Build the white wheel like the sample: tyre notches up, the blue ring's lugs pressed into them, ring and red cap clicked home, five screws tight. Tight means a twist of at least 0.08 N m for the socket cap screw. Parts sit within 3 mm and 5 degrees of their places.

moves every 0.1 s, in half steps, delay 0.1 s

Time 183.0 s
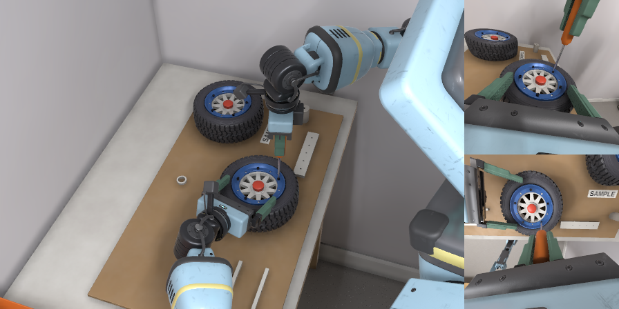C547 R515725460500600500499500600022e586677487 L498743450552527581584501446110e489720331

R500512500500544500500
R500506500500590500500
R498506501500608500500
R499506503498612501500
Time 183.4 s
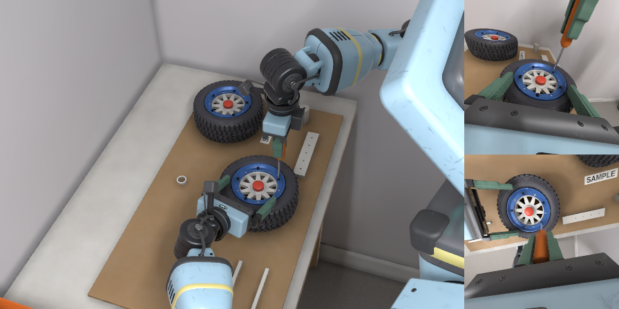C547 R515725460500600500559500580022e586678487 L498743450552527581584501446110e489720331

R499506503498612501500
R498506501499614498500
R498506501499614498500
R498506501500614500500e503498501
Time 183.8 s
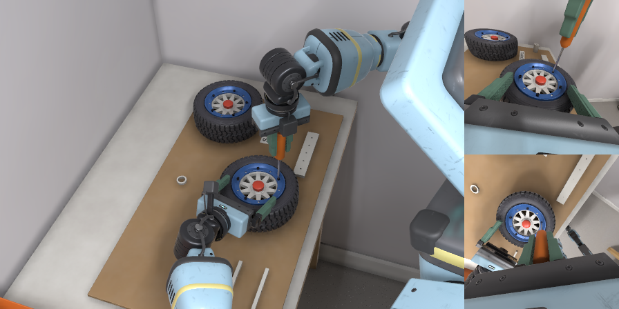C547 R514725460501600500598500519022e586679487 L498743450552526581584501446110e489720331

R501506502500614500500
R499506503500612500500
R498506501500612500500
R498506501500614500500
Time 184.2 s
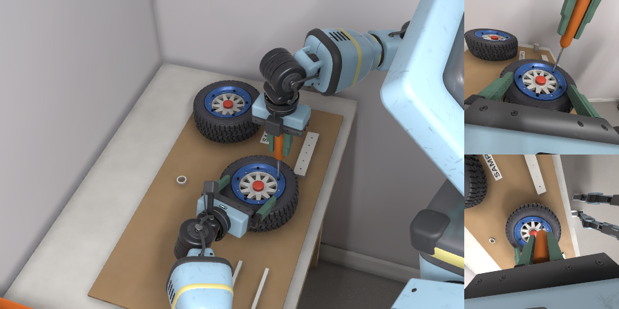C547 R515725460500600500579500439022e586679487 L498743450552526581584501446110e489720331

R498506501500614500500
R499506503500612500500
R499506503500614500500
R499506503500614500500
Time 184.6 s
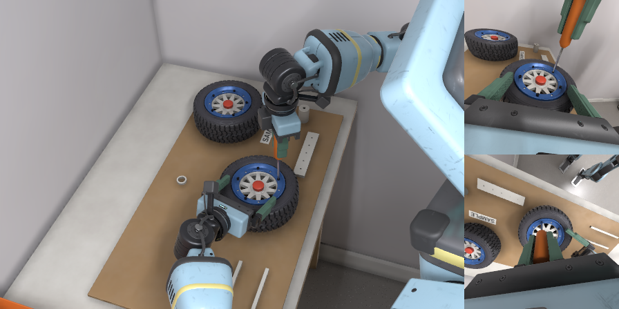C547 R515725460500600500494500400022e586680487 L498743450552526581584501446110e489720331

R499506503500612500500
R499506503500612500500
R498506501500616500500
R498506501500616500500
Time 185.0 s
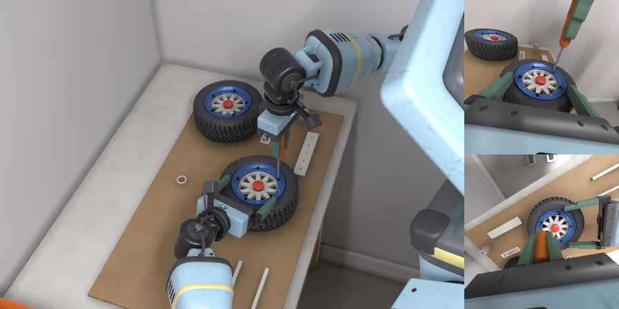C547 R515726460500600499421500439022e586681487 L498743450552526581584501446110e489720331

R498506501500612500500
R499506503500612500500
R499506503500614500500
R499506503500612500500
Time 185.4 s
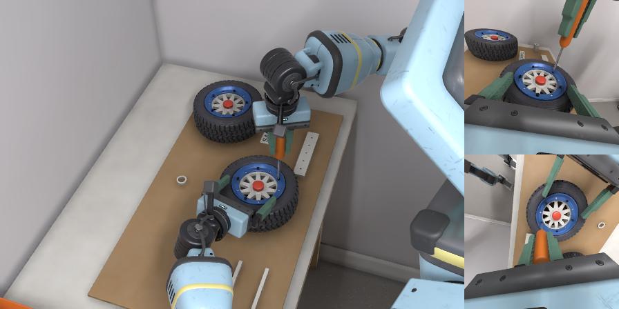C547 R515726460500600499400500508022e586683487 L498743450552526581584501446110e489720331

R498506501500610500500
R498506501500578500500
R498506501500530500500
R499506503500506500500
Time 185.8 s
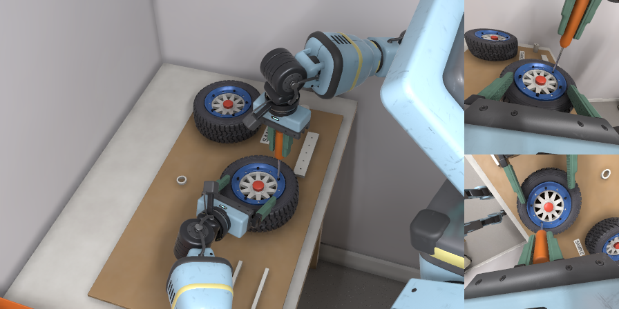C547 R515726460500600500419500559022e586684486 L498743450552526581584501446110e489720331

hold
hold
R498500501502492499500
R498492501502478499500
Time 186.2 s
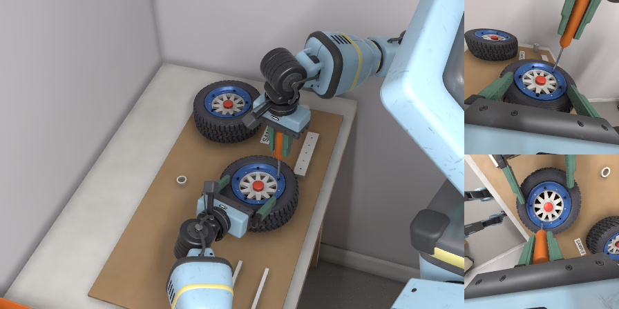C547 R515726460500600500418500557022e586683486 L498743450552526581584501446110e489720331

R499490503500446500500
R501492502501408502500
R500498500501390502500
R498500501500386500500
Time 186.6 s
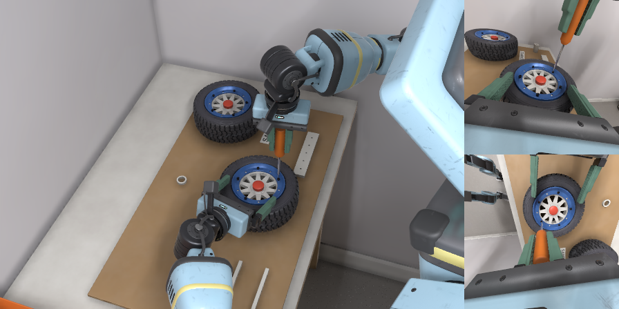C547 R515724460500600500400500500022e586682487 L498743450552527581584501446110e489720331

R498502501500384500500
R500502500501386502500
R500500500501384502500
R498500501502386499500
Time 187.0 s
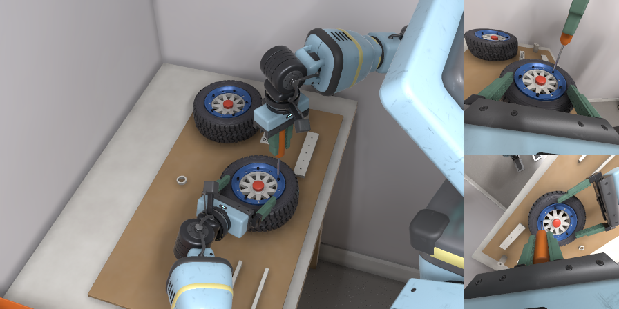C547 R515724460499600500437499422022e586681487 L498743450552527581584501446110e489720331

R498500501502386499500
R500500500500386500500
R500502500500386500500
R499502503500384500500
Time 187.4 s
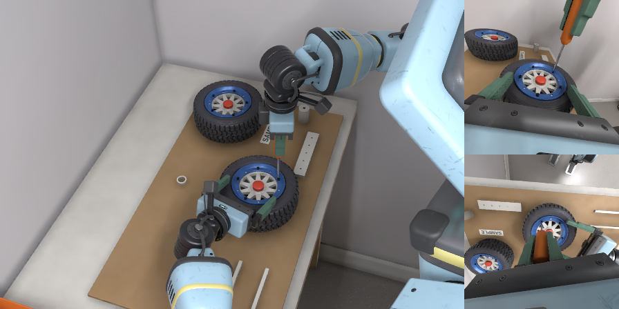C547 R515724460500600500518500402022e586680487 L498743450552527581584501446110e489720331

R498502501500384500500
R498500501501386502500
R500500500501386502500
R500500500500386500500
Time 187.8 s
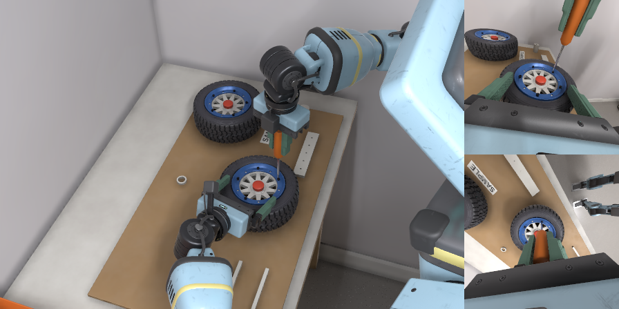C547 R515724460500600500592500462022e586679487 L498743450552527581584501446110e489720331

R498500501500386500500
R498500501500386500500
R500500500500384500500
R500502500500384500500
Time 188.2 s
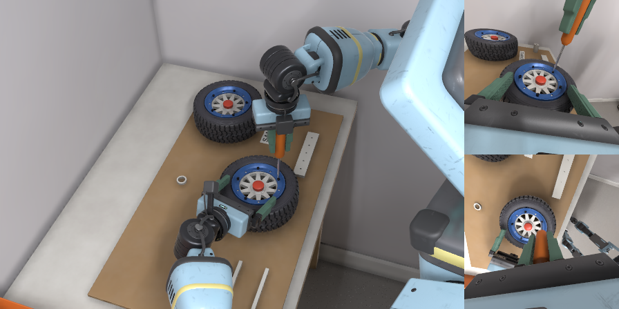C547 R514724460500600499593500536022e586678487 L498743450552526581584501446110e489720331

R501502502503384501500
R499500503503386501500
R498500501500386500500
R500502500500388500500
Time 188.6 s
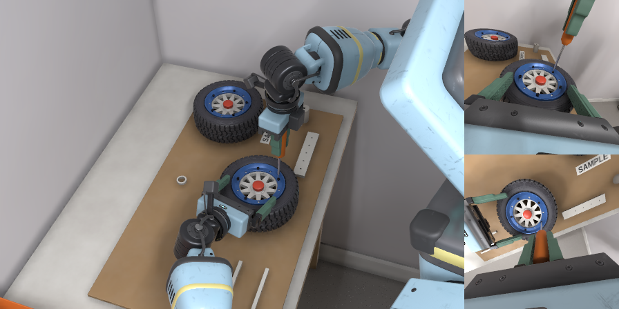C547 R515724460500600500532500595022e586678487 L498743450552527581584501446110e489720331

R500508500500424500500
R498516501
R498516501500526500500
R498512501500566500500
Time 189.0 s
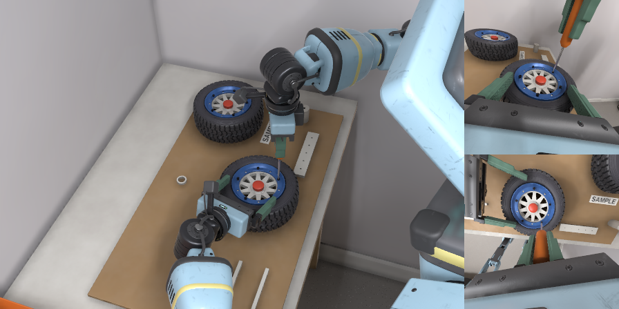C547 R515726460500600500507500600022e586678487 L498743450552527581584501446110e489720331

R498510501500556500500
R498510501500524500500
hold
hold
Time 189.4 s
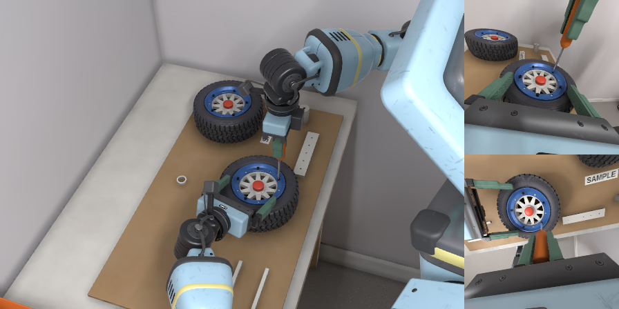C547 R515726460500600500532500595022e586679487 L498743450552526581584501446110e489720332

R499510503500546500509
R498510501500588500500
R498510501500602500500
R500510500498598501500
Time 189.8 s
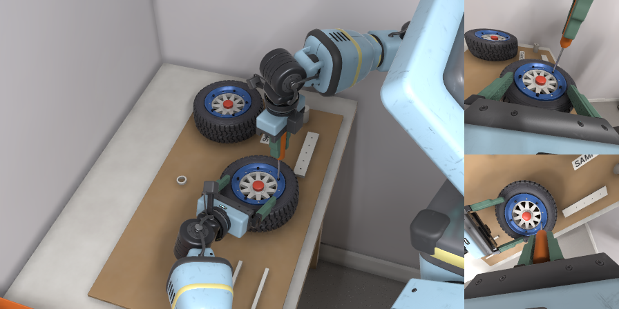C547 R514726460500600500574500567023e586679487 L498743450552526581584501446110e489720331

R501510502498562501500
hold
hold
hold
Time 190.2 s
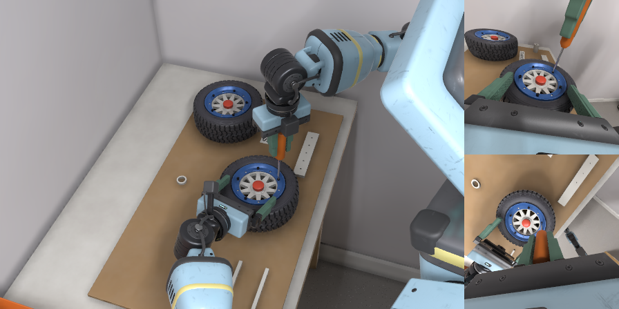C547 R515726460499600500589501545023e587680487 L498743450552526581584501446110e489720331

R498510501499550498500
R498510501499592498500
R500510500500568500500
R500510500500526500500
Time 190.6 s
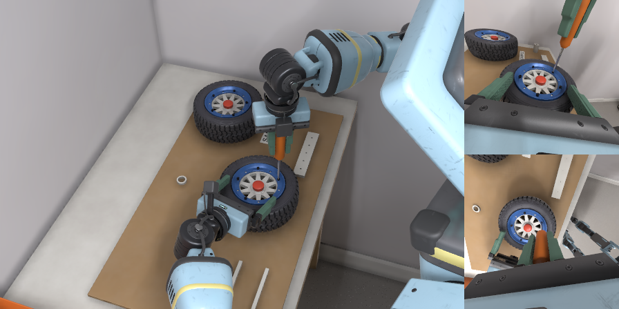C547 R515726460500600500600500504023e586680487 L498743450552526581584501446110e489720331

hold
hold
R498510501498552501500
R498510501498594501500
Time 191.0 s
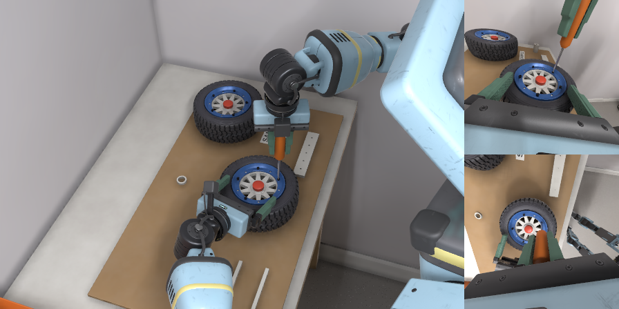C547 R515726460500600500599500487023e586680487 L498743450552526581584501446110e489720331

R498510501500570500500
hold
hold
hold
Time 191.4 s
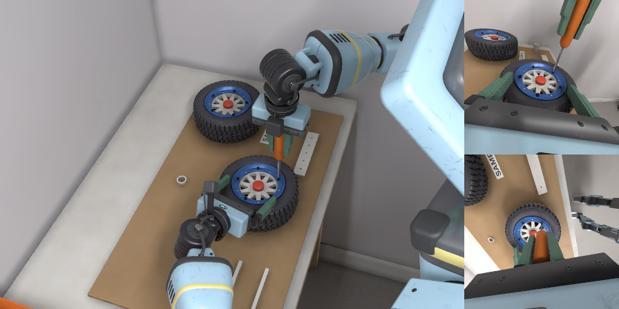C547 R515726460500600500591500459023e586680487 L498743450552527581584501446110e489720331

R498508501498550501500
R498508501498592501500e503502503
R498508501498570501500
hold
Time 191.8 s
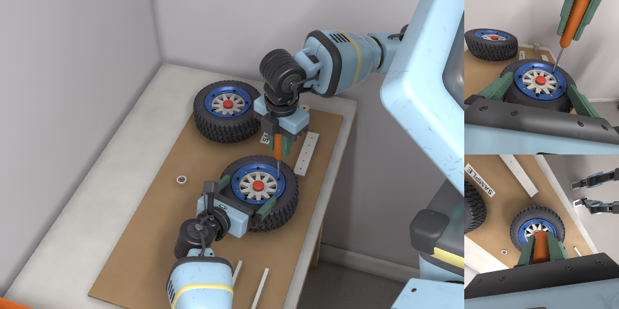C547 R515726460500600499565500424023e586680487 L498743450552526581584501446110e489720331

R498506501500508500500
hold
hold
R499504503500486500490
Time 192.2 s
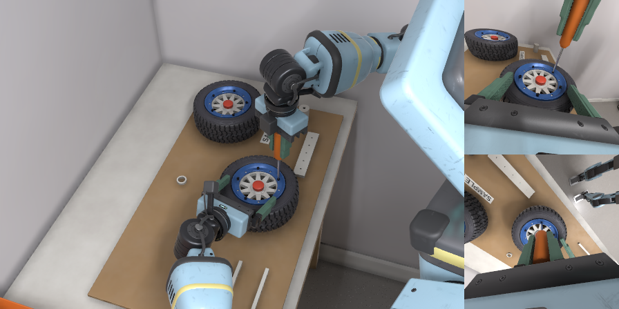C547 R515726460500600500564500423023e586680487 L498743450552527581584501446110e489720331

R499502503500472500500
R498490501500480500500
R498478501500488500500
R494474501501462502500
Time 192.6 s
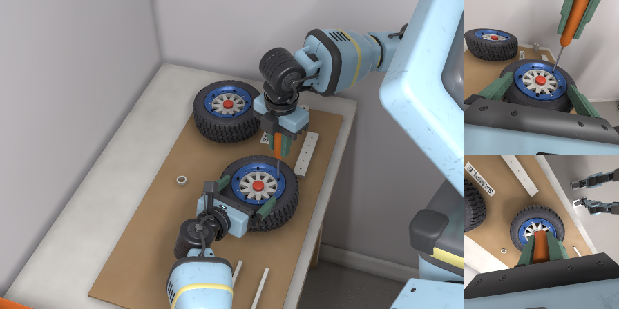C547 R514724460500600499575500434022e586679487 L498743450552527581584501446110e489720331

R483480501501428502500
R462486500502414499500
R443490500502412499500
R432494501500412500500
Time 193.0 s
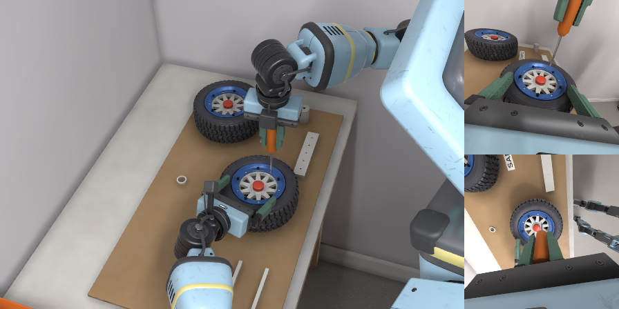C547 R505720460500600500600500496022e580676482 L498743450552527581584501446110e489720331

R428498502501412502500
R435502502501412502500
R447502500501412502500
R468500502501410502500
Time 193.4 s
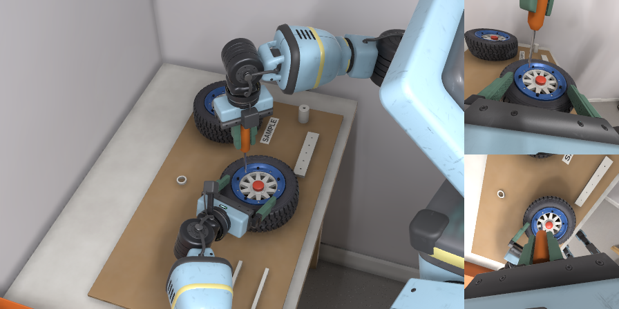C547 R493720460500600499585500552022e569673469 L498743450552527581584501446110e489720331

R486500502503408501500
R496502502501410502500
R498502501500416500500
R500502500500444500500
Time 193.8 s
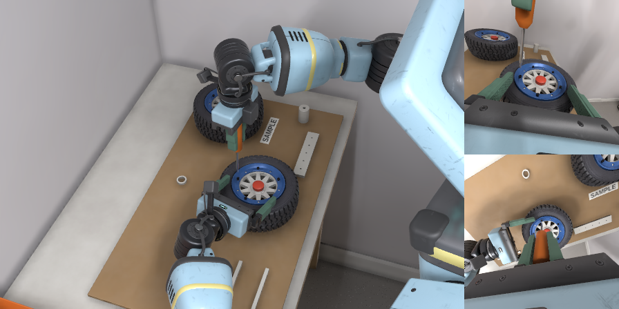C547 R491720461500600500534500594022e568673467 L498743450552527581584501446110e489720331

hold
hold
hold
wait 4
R498514501500498500500
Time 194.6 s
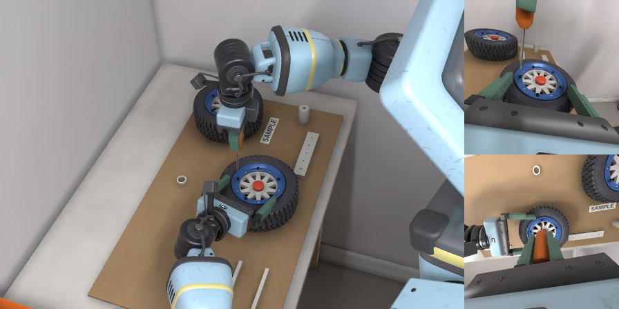C547 R491720460500600500526500597022e568673467 L498743450552527581584501446110e489720331

R500526500
R501524502
R499514503
R498510501
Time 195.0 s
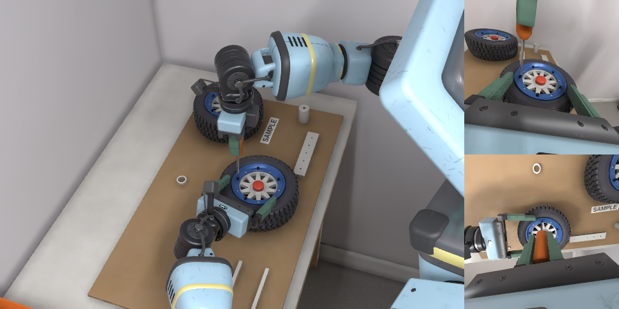C547 R491724461500600500525500597022e568675468 L498743450552526581584501446110e489720331

R500510500500508500500
R500508500500546500500
R498504501499586498500
R498504501499604498500
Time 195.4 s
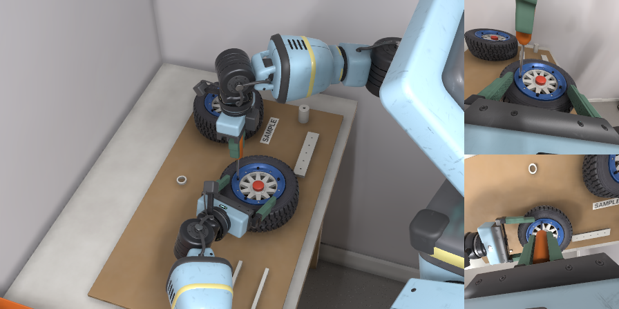C547 R491725460500600500547500588022e568676467 L498743450552527581584501446110e489720331

R498504501500606500500
R499504503500606500500
R499504503498608501500
R499504503500608500500
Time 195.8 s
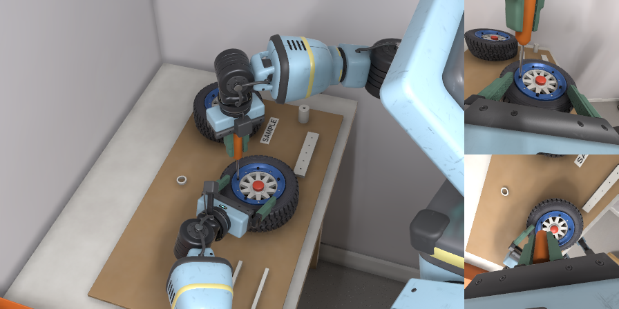C547 R491725460500600500596500526022e568676467 L498743450552526581584501446110e489720331

R498502501500608500500
R498502501500608500500
R499502503500606500500
R499502503500608500500
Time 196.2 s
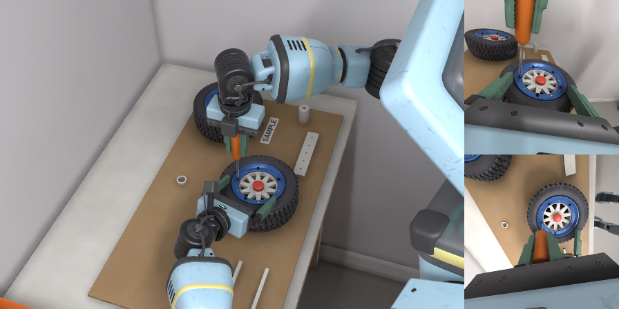C547 R491725460500600500579500439022e568676467 L498743450552526581584501446110e489720331

R499504503500608500500
R499504503500608500500
R499502503499606498500
R499504503499606498500
